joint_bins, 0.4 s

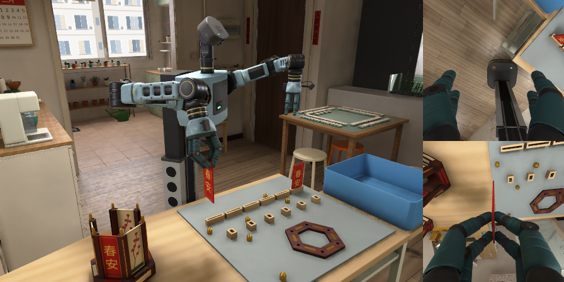R joints 78 130 -68 122 -89 78 127, 283 -576 272, 29 -24 -93, 67 75 1, 0, tips 18 -7 130, 19 7 131, -19 7 131, -19 -6 131. L joints 108 41 -90 106 -73 98 -23, 430 130 291, 0 0 -100, 0 -100 0, 112, tips 19 66 131, 19 -66 131, -19 -66 131, -19 66 131. Torso joints 754. Base. Camera 606 -1351 620, -35 88 -32, 93 37 -1

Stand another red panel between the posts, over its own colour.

118 146 134 86 122 145 163 0 128 128 128 128 128 128 128 128 128 128 128 128 128 128 128 128 128 128 128 255 128 128 128 128 128 128 128 128 128 128 128 128 128 128 128 128
